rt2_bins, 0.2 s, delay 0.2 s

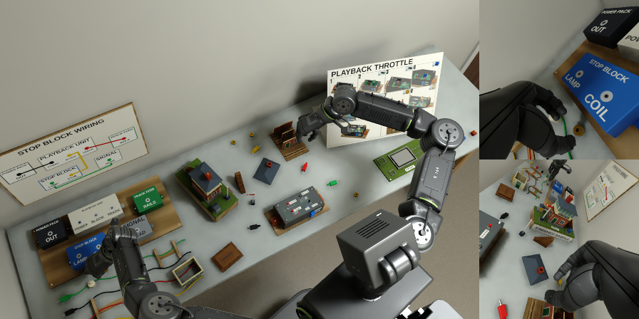R 500 -267 1040, -1 -1 -100, 51 86 -2, 8, tips 13 25 104, 13 54 105, 5 36 63, -8 34 56, -17 33 50. L 610 462 899, 0 0 -100, -27 -96 1, 29, tips 13 -18 104, 20 -60 105, 6 -60 105, -8 -34 55, -18 -33 50. Base. Camera 67 393 2256, 37 -32 -87, -64 -77 2

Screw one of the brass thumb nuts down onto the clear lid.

0 128 128 128 128 128 128 230 128 128 128 128 128 128 128 128 128 128 128 128 128 128 128 128 128 122 128 128 128 161 128 128 128 128 128 128 128 128 128 128 128 128 128 128 128 128 128 128
